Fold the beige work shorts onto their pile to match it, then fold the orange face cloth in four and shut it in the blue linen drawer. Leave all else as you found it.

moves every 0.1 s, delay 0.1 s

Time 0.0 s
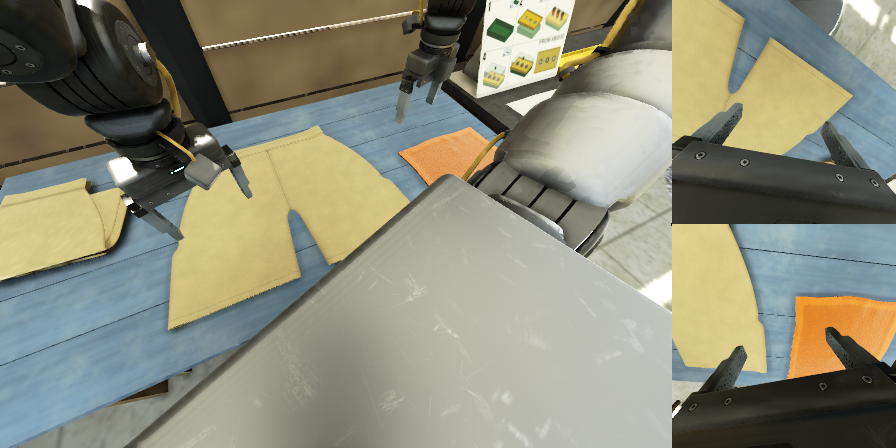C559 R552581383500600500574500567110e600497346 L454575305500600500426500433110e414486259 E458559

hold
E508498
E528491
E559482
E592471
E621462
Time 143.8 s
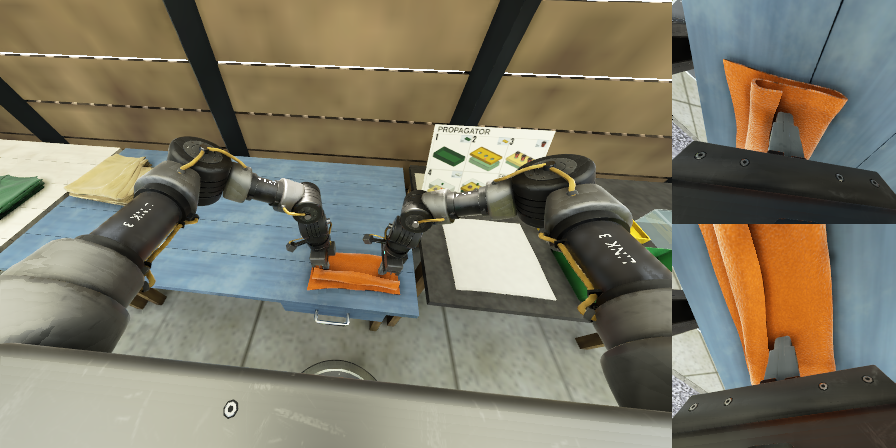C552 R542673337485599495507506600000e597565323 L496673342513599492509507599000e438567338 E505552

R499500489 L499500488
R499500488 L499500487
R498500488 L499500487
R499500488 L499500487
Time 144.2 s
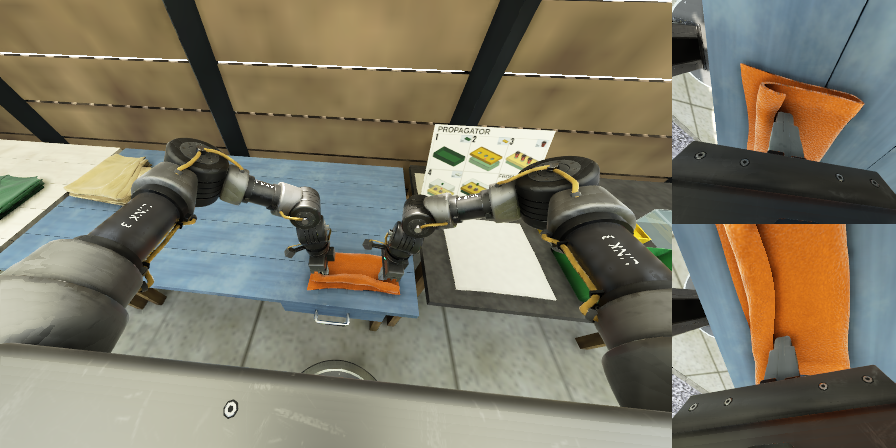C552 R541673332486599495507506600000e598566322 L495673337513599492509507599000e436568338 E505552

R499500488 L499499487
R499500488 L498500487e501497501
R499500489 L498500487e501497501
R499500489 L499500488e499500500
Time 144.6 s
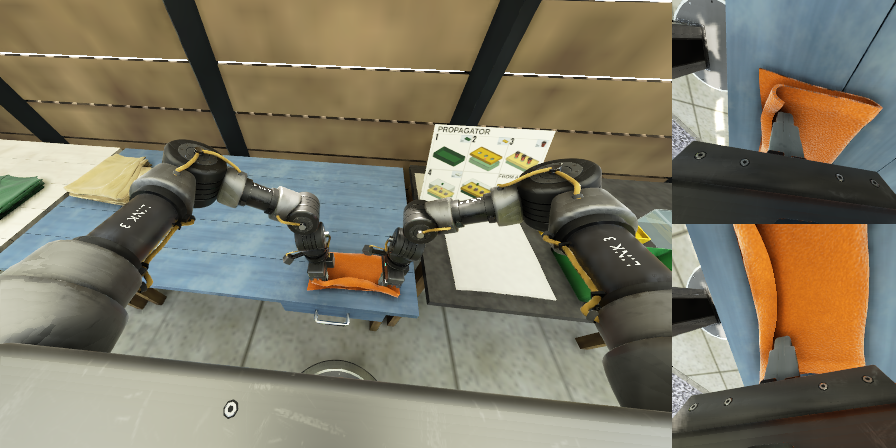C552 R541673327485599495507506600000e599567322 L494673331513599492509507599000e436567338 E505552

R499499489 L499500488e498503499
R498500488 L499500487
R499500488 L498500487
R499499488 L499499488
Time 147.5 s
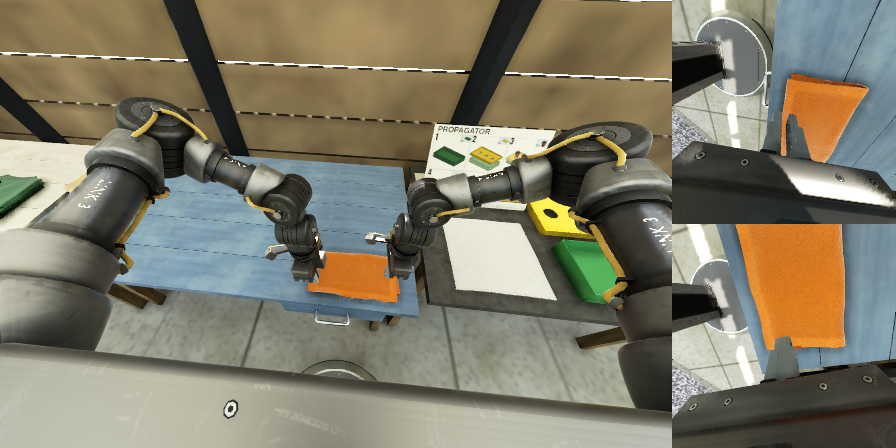C552 R542655328490599497508504600000e601552323 L489650322513599493521504598013e429551340 E505552

R505513519501500496500 L480487505502510501504
R504516517502500496500 L477487506502511500500
R504518514502500497500 L476488506502512500506
R502519511502500497500e488510503 L473489507502512500500e476485494
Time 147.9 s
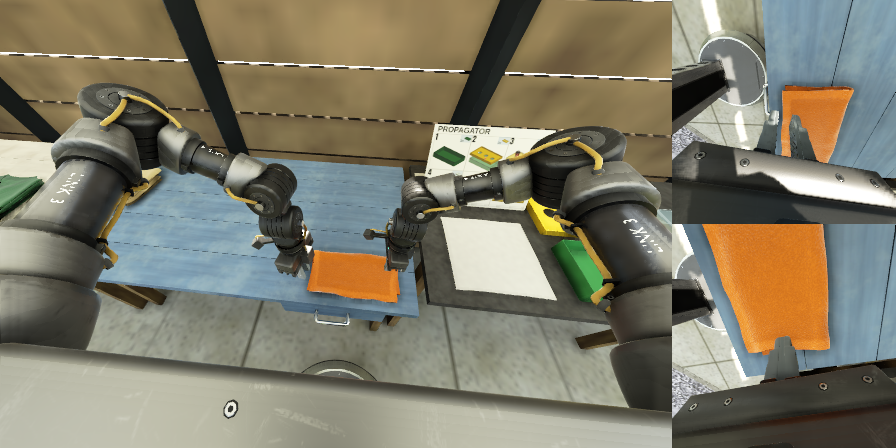C552 R545661336496600498508502600000e595556325 L479644324511599494537501593023e419544338 E505552

R502520508502500497500 L471489508502512500505
R502519506501500497500 L470489510502512500500
R502517504501500498500 L468490510503512500504
R500514502 L466492511503512501500
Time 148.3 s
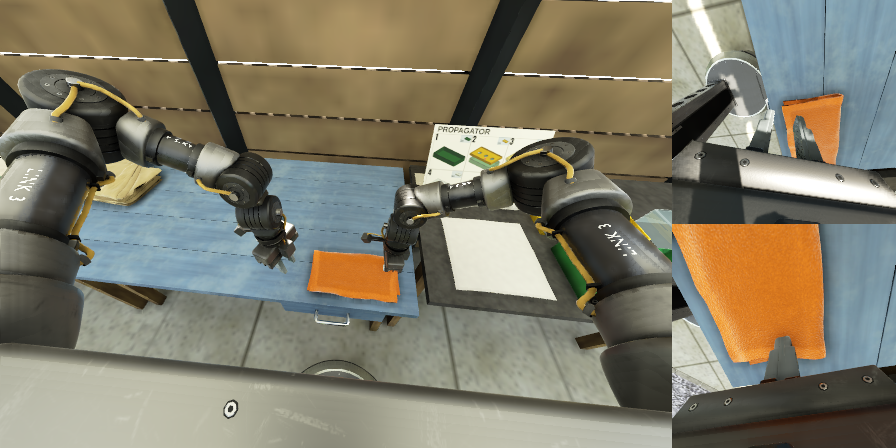C552 R546670339500600500508500600000e591561325 L467640328510599496552498585032e407539334 E505552

R500512500 L466493511502512501505
R500509499e501512498 L467494512502511500500
R500507500e502509498 L467495512502510500503
R500504500 L468496511502510500500
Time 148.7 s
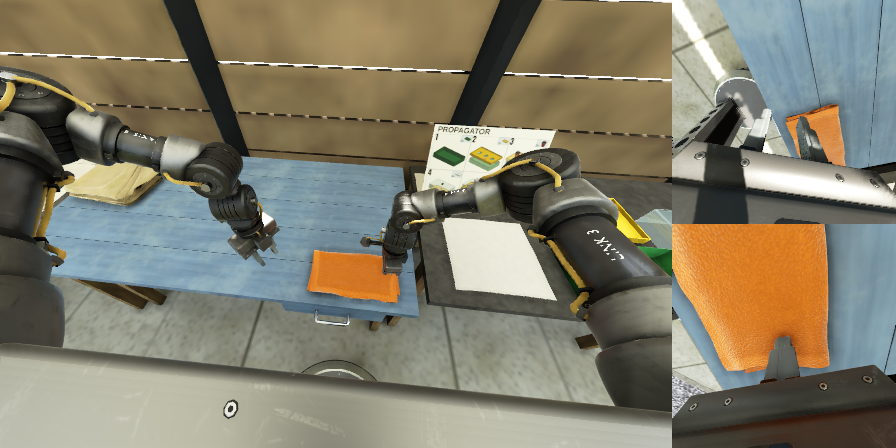C552 R545674339500600500508500600000e591565325 L453637333509600497565496576040e394536328 E505552

R500502500 L470496511502509500503
R500501501 L472497511502508500500
R501500504 L475498509502507501500e480504487
R501500505 L479499508501506501500e483505489
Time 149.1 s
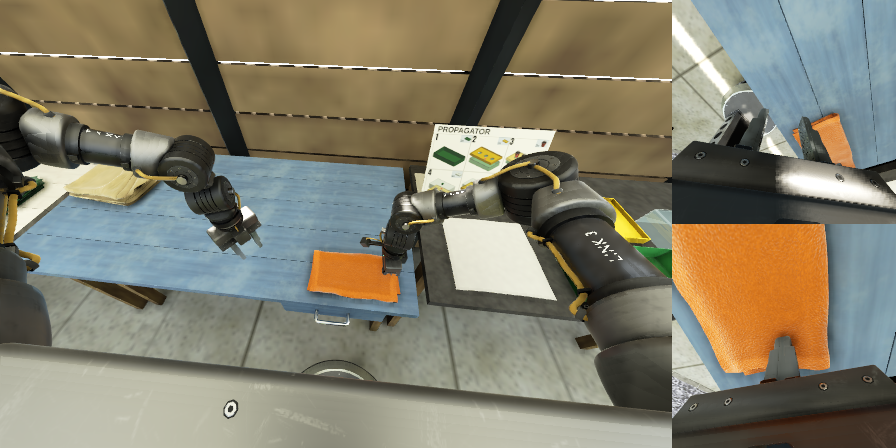C552 R546674339500600500508500600000e591565325 L443636337510600499573494568043e387536323 E505552

R501500506 L482500507501505500500
R500501506 L489500505
R501500507 L496500501500501500503
R501500506
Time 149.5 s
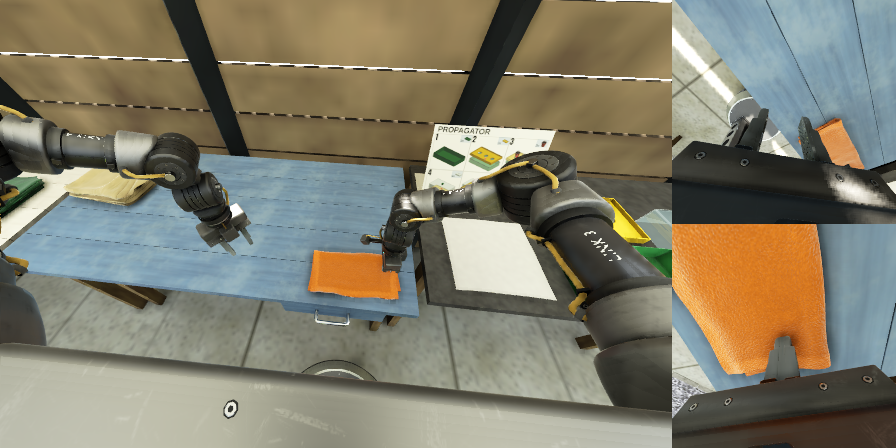C552 R546674342500600500508500600000e590565325 L436636339509600499577493564043e381537319 E505552

R501500506
R501501506
R500501505
R500500503
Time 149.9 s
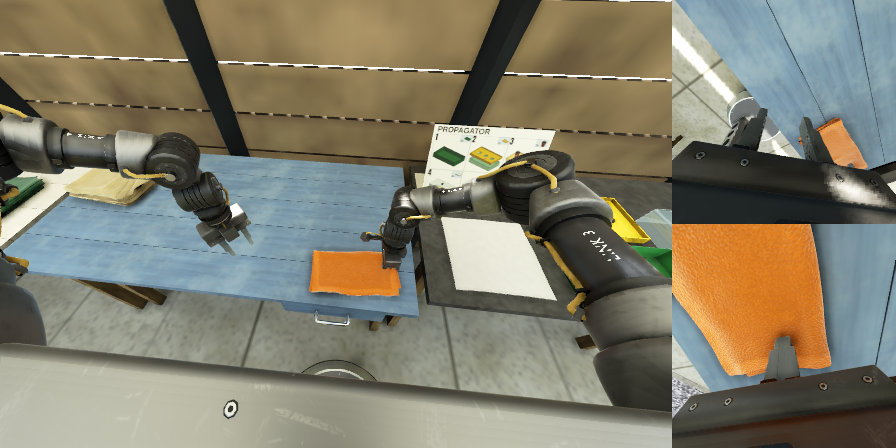C552 R546674344500600500508500600000e589565325 L436636339509600499577494564046e381537319 E505552

R500499501
R500494501
R499487500
R497476499
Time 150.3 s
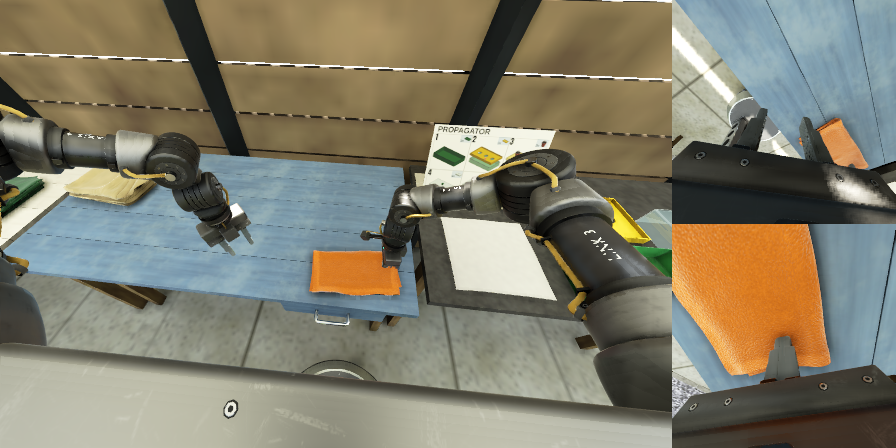C552 R546672345500600500508500600000e590563325 L436636339509600499577494564046e381537319 E505552

R495468497
R492463496e500472503
R490466495
R493478497
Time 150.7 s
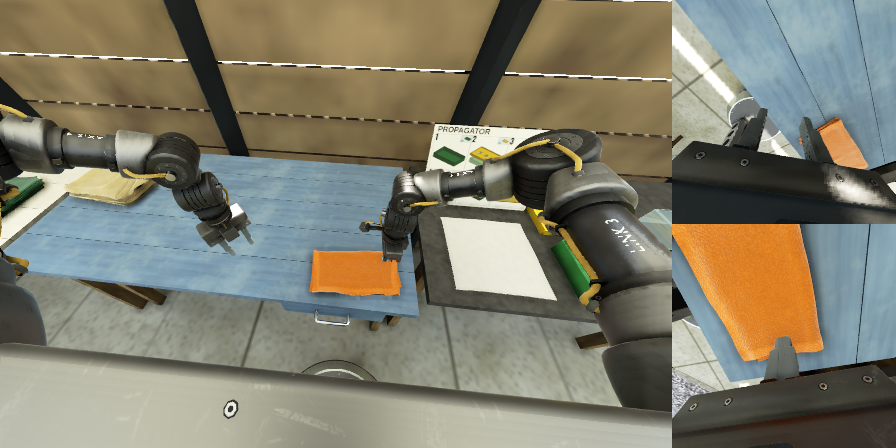C552 R543657343500600501508499600000e590553326 L436636339509600499577494564046e381537319 E505552

R498492499
hold
hold
B499500500
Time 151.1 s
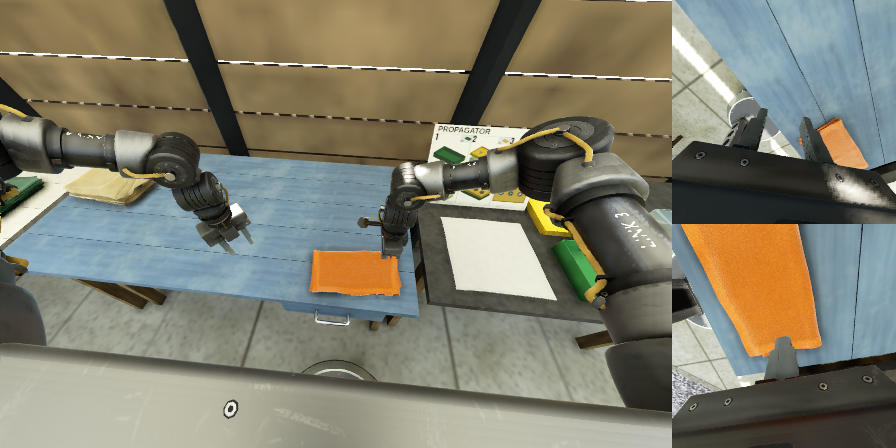C552 R542655343500600500508500600000e590552326 L436636339509600499577494564046e381537319 E505552

B492500500
B478500500
B462500501
B449500501
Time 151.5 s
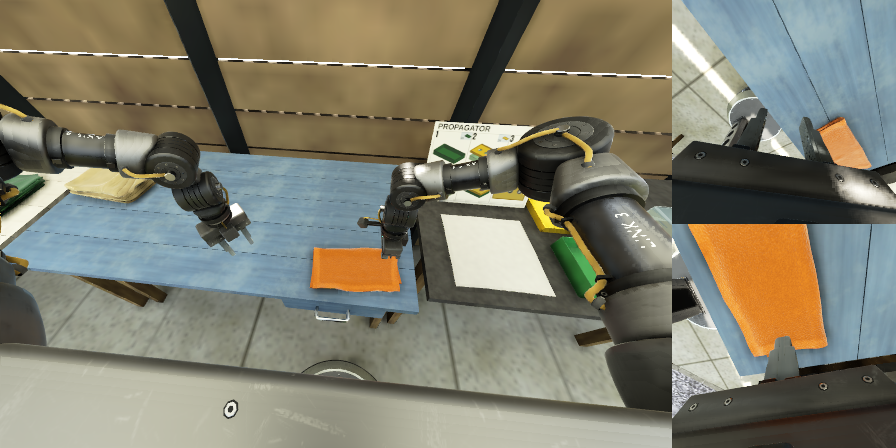C552 R542656342500600499508501600000e590552323 L436636338509600498577494564046e381537316 E505552

B443500501
B442500501
B446500501
B457500501
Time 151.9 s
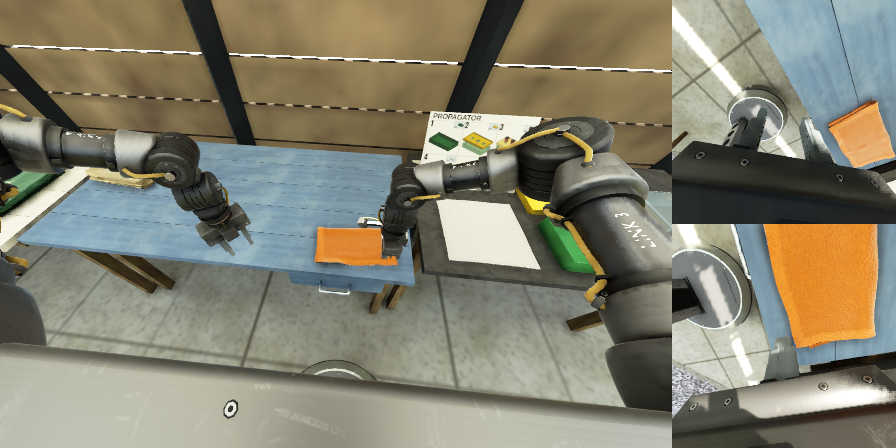C552 R542655344500600501508499600000e590552328 L436635340509600500577493564046e381537321 E505552

B472500501
B488500500
hold
hold
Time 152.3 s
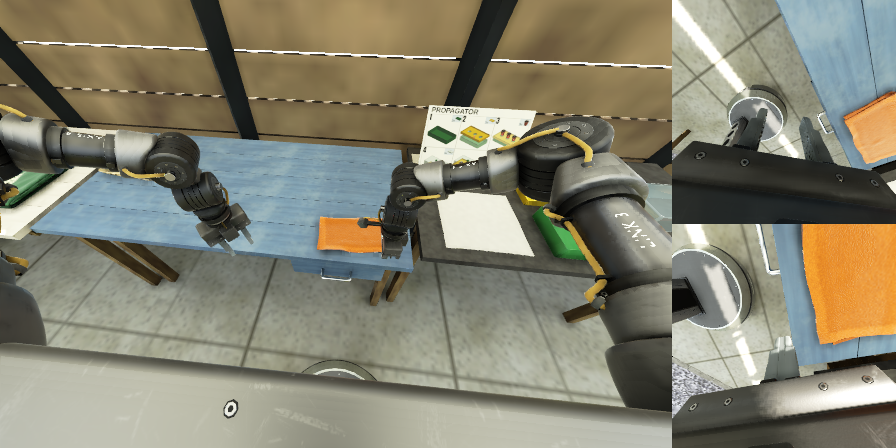C552 R542655343500600501508499600000e590552327 L436635340509600499577493564046e381537320 E505552

hold
hold
hold
L500499499
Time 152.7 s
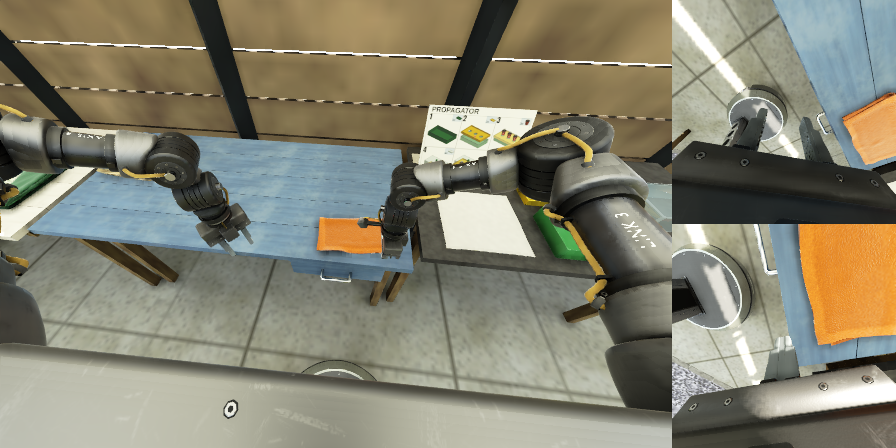C552 R542655343500600500508500600000e590552326 L436635339509600499577494564046e381537319 E505552

hold
hold
R497501497501500500500
R494500494503500500510
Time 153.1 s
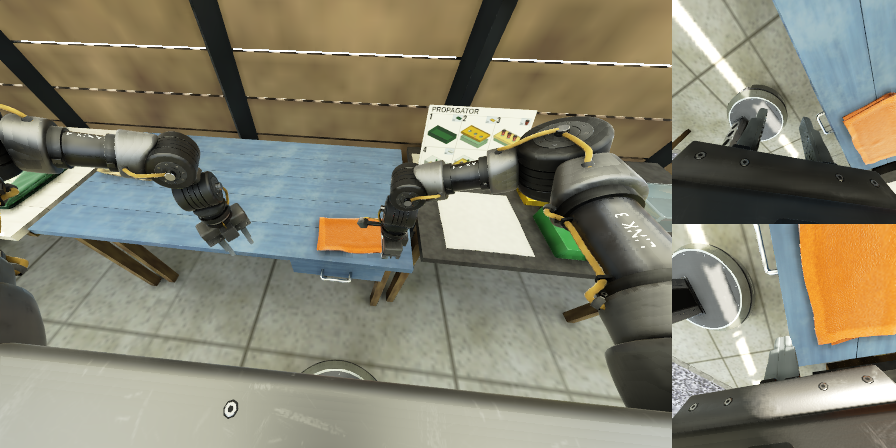C552 R542656343500600501508499600000e590552326 L436636339509600499577494564046e381537319 E505552

R491501491504500500506
R490502491504500499508
R488504490505501499500
R486504490505501499507
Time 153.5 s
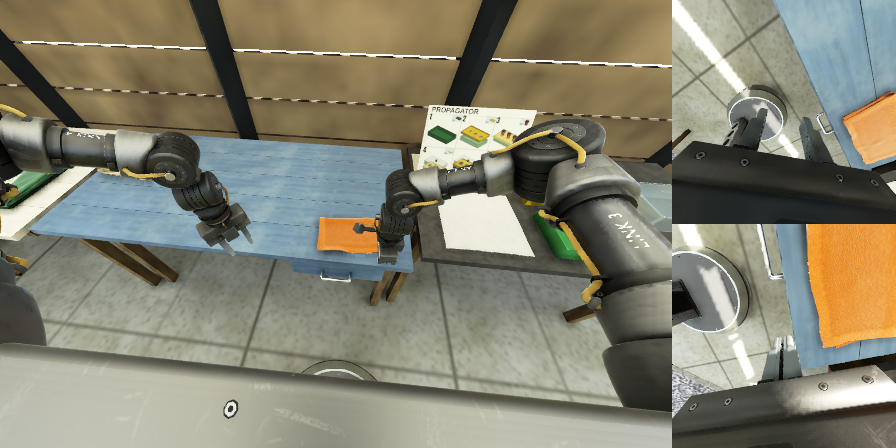C552 R538656339501600507508493599002e587553327 L436635339509600499577494564046e381537319 E505552

R486505489506500500500
R485505489506500500509
R484507490507500499500
R483509491507501499512
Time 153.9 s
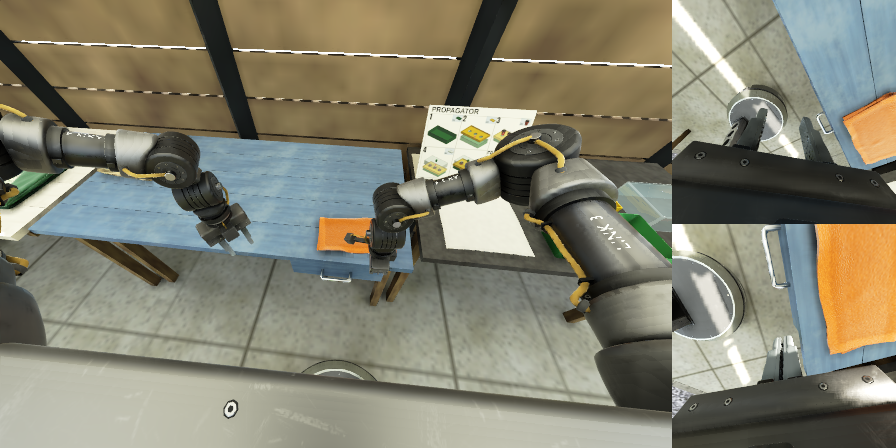C552 R531659335501599516509484598011e581556328 L436635339509600499577494564046e381537319 E505552

R483511491508501499500
R483512492508501499503
R482514493508500499500
R482515495508500499503e470513499
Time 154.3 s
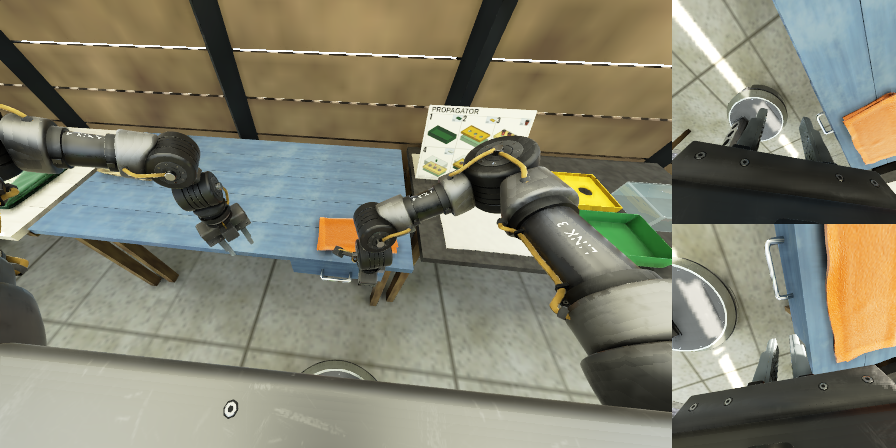C552 R524664332503596526509474596017e571562328 L436636339509600499577494564046e381537319 E505552

R482517497509500499500
R482517499509501499503
R483519500508501499500
R484520501508501500503e479527491
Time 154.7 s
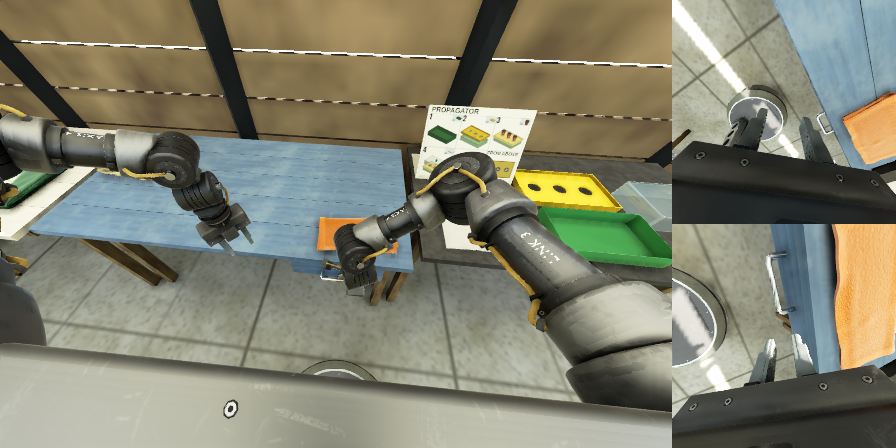C552 R517671331504593538510462592023e558569326 L436635339509600499577494564046e381537319 E505552

R485521502508500499500e485533489
R486520503508500499503e489535487
R486521504507500499500e491534486
R487520505507501500500e493531486
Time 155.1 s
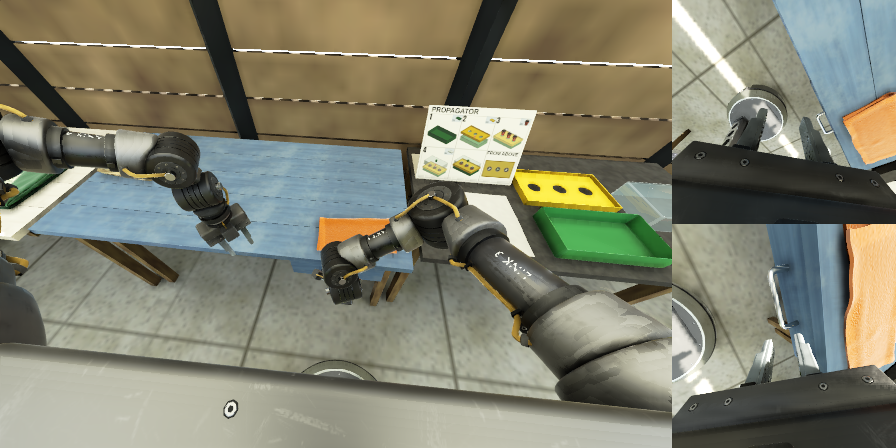C552 R511680332506588547510452587029e553583321 L436636339509600499577494564046e381537319 E505552

R488520506507501500500e495530486
R489519507506500500504e496526487
R490517506505500500500e498523488
R492515506505500500500e498521488
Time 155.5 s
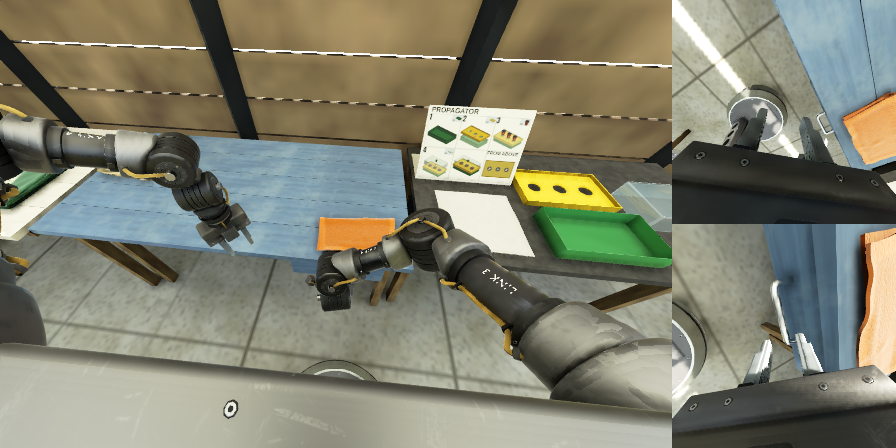C552 R506688335507584554510445583033e551594315 L436636339509600499577494564046e381537319 E505552

R493514505504500500500e498516490
R494512505503500500500e497512492
R497507503502500500500e498507495
hold
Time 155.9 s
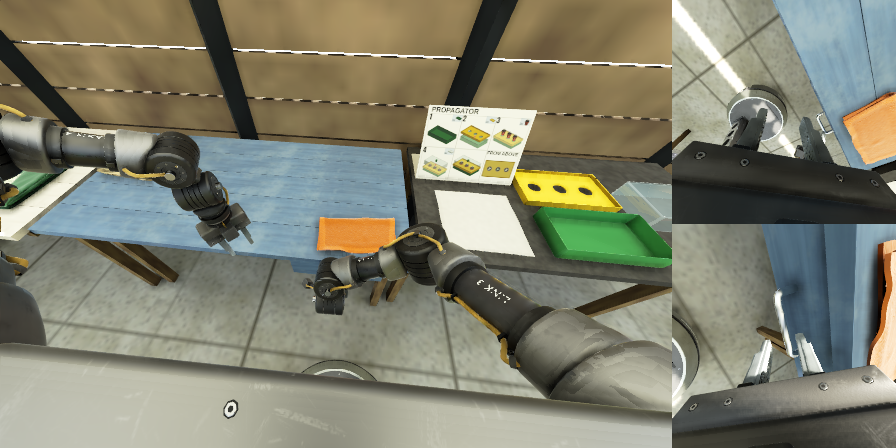C552 R504692337507581558510442581033e550599312 L436635339509600499577494564046e381537319 E505552

hold
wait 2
R500501501
R500502502e503504498
R500503504e505505497
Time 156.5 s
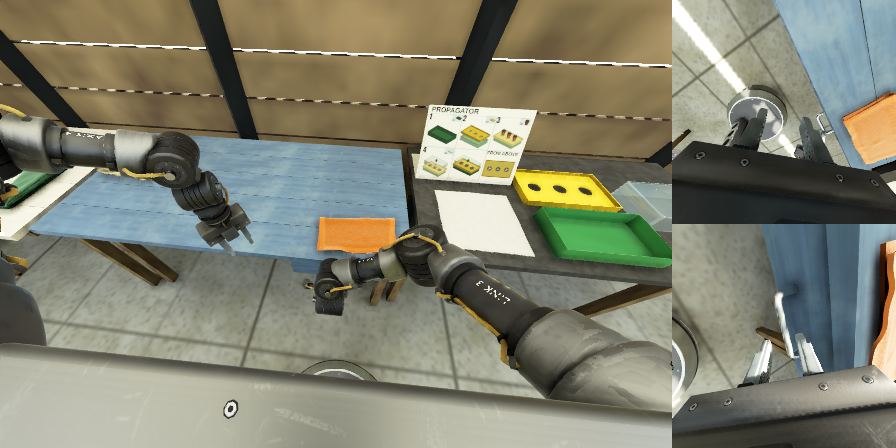C552 R504693337507581558510441580033e551600312 L436635339509600499577494564046e381537319 E505552

R501504505e505505497
R500505506501500500500e503504498
R500508506501500500497e502505498
R501509508e501505497
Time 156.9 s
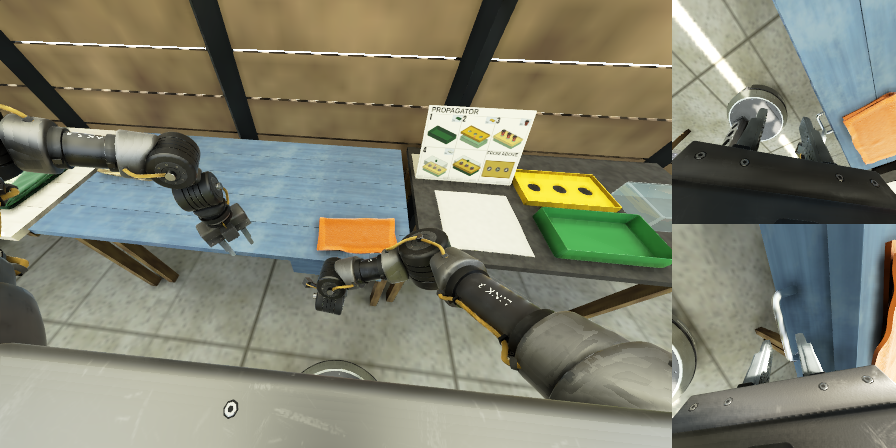C552 R504694339507581559510441580033e552601311 L436636339509600499577494564046e381537319 E505552

R501510508e502504497
R501510508e501504497
R501510508501500500500e501505497
R501508507e501505497
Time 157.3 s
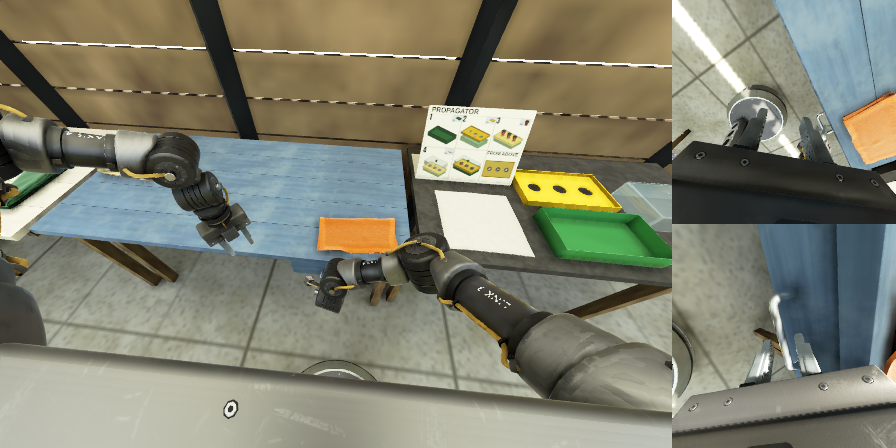C552 R504699343508580559510440580030e552604309 L436636339509600499577494564046e381537319 E505552

R501506505e502504497
R501503504
R500501501
R500500500
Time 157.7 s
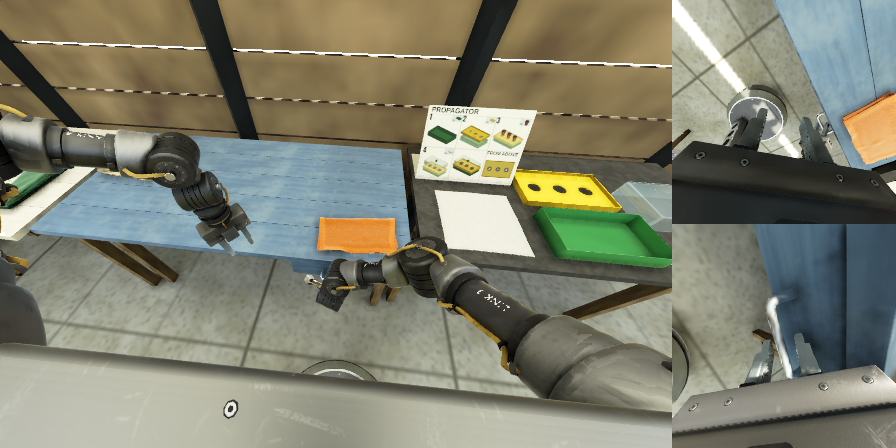C552 R505701345508580559510440579030e552605308 L436636339509600499577494564046e381537319 E505552

R500500500500499500488
hold
R500500500500500500500
hold
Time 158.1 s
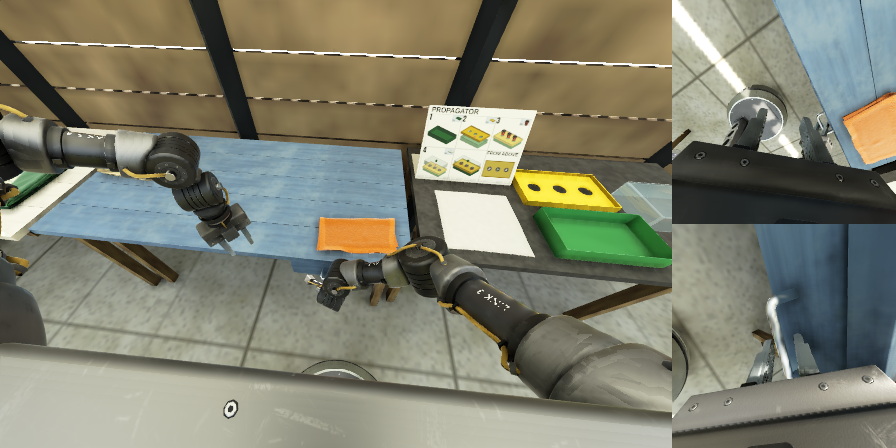C552 R504701345507580560510440579018e552605309 L436636339509600499577494564046e381537319 E505552

hold
hold
R501499500500500500482
hold
hold
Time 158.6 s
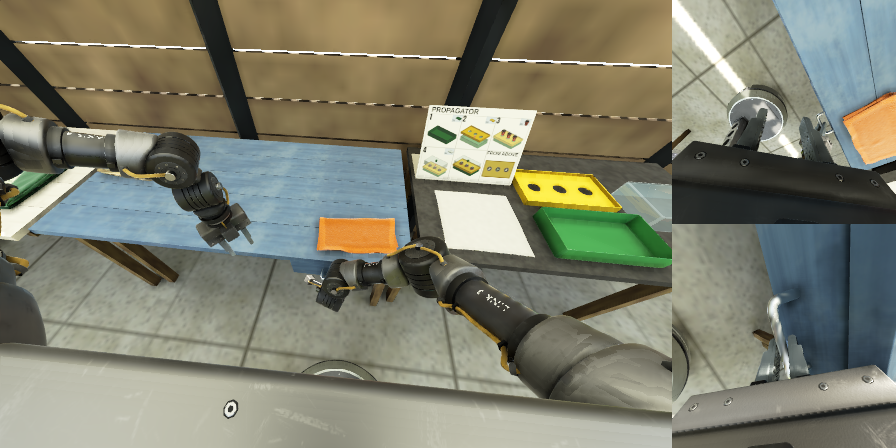C552 R504702345507580559510440580012e552605308 L436636339509600499577494564046e381537319 E505552

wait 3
R500499499
R500499497
R500499494
R500499491
R499499487
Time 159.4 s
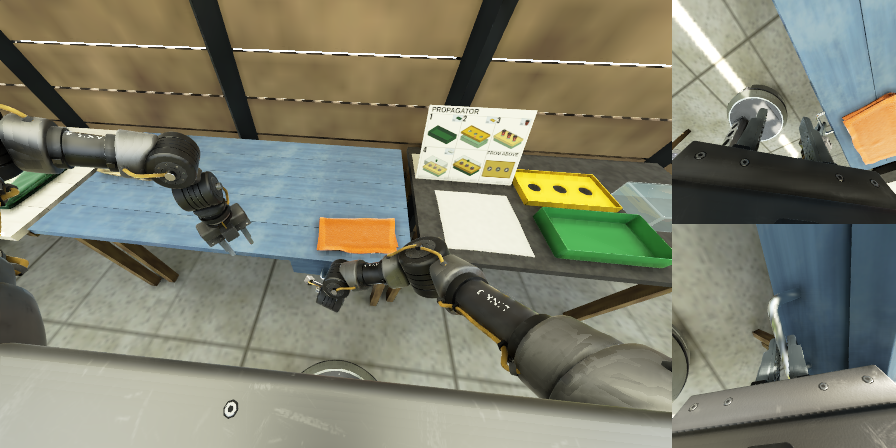C552 R504702344507580560509440579012e553605308 L436636339509600499577494564046e381537318 E505552

R498499483499501501500
R498499480497501501500
R498499479496501501500
R498499478495501501500
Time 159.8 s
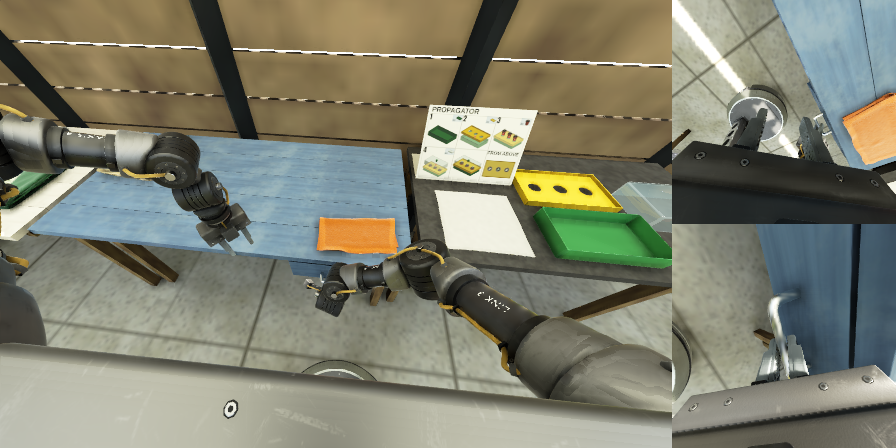C552 R504702340507581558509441580012e554607307 L436636339509600499577494564046e381537318 E505552

R498499477495501501500
R497499476495500501500
R497499475495500501500
R497499474494501502500e502506496
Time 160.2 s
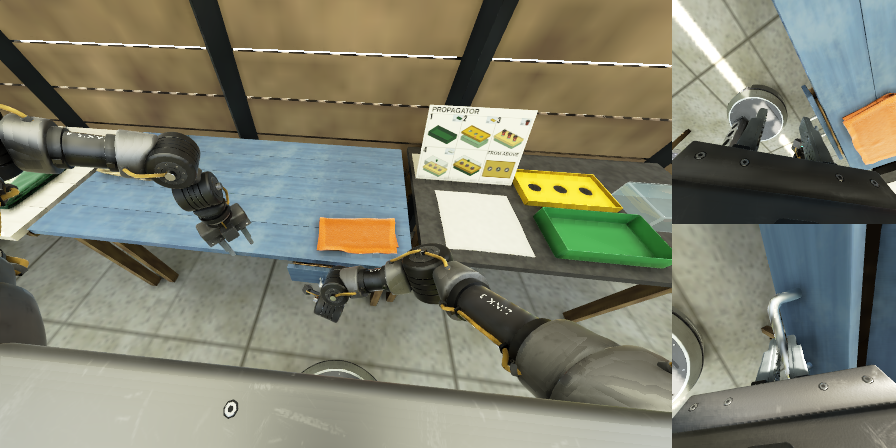C552 R503702334507583555510445583012e555608305 L436636339509600499577494564046e381537318 E505552

R497499474494501502500
R497500475494500502500
R497500475494500502500
R497500474494501502500
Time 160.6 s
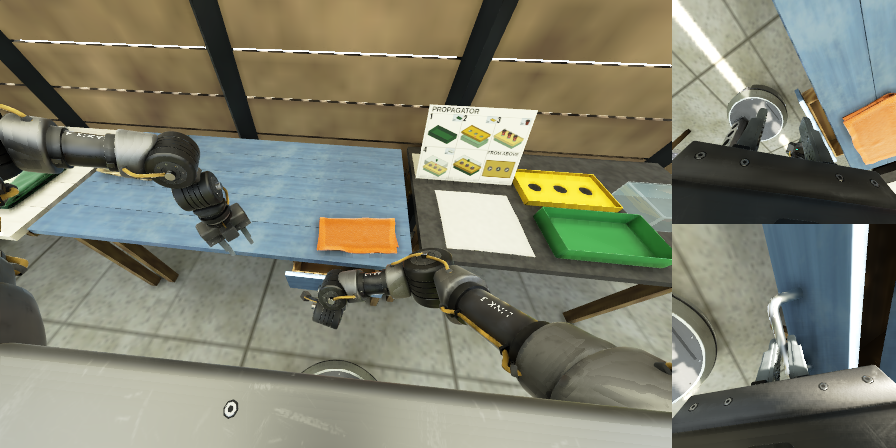C552 R502702326507587549510450586012e555610304 L436636339509600499577494564046e381537318 E505552

R497500474494501502500
R497500475494501502500
R497500476494500502500
R497500478495500502500
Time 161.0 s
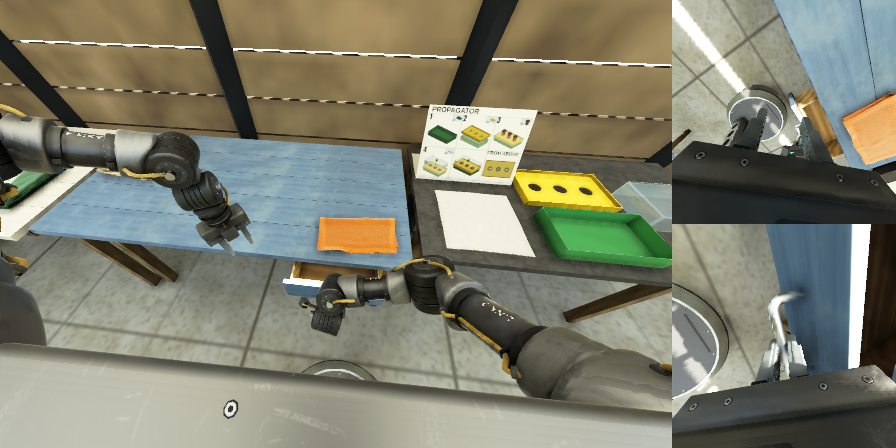C552 R501702318506590543510456589012e556614301 L436636339509600499577494564046e381537318 E505552

R497500478495501502500
R497500480495501502500
R498500482
R498500483496501501500
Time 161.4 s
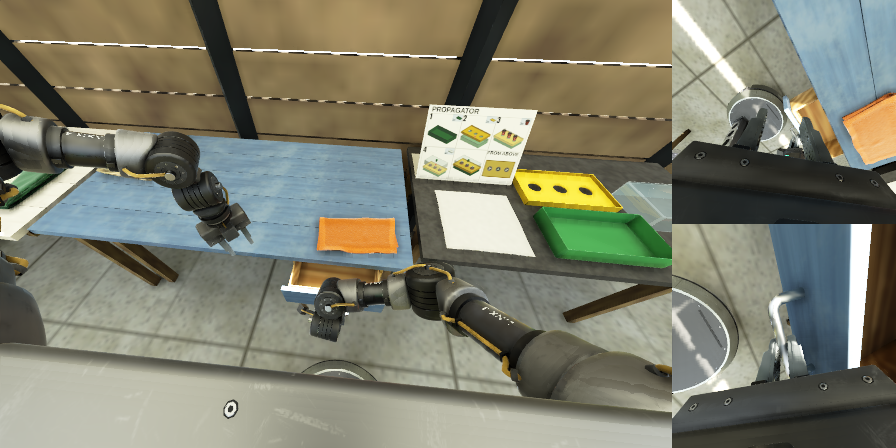C552 R501702312505592539511461591012e556616299 L436636339509600499577494564046e381537319 E505552

R498500484496501501500
R498500486496500502500e499501498
R498500488
hold
